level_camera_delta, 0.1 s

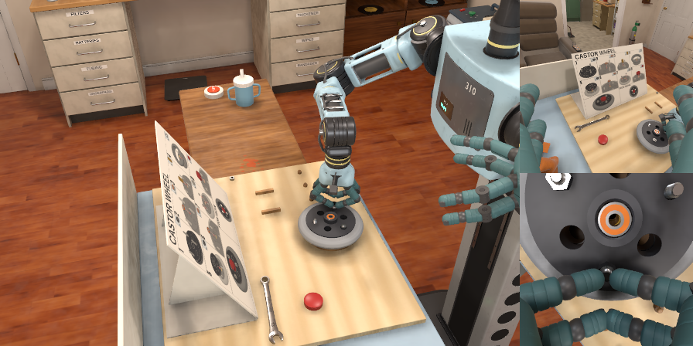R 150 886 990, 0 100 0, -98 1 20, 3, tips 19 -9 109, 19 10 109, -19 5 107, -19 -5 108. L 267 497 605, -88 27 38, 37 -11 92, 112, tips 19 66 131, 19 -66 131, -19 -66 131, -19 66 131. Base. Camera 942, -3 62 79, 100 4 0

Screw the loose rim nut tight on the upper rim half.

R501501501500509500497t500509493i500487490m500490492r500510492 L500500500500500500500 B500500500
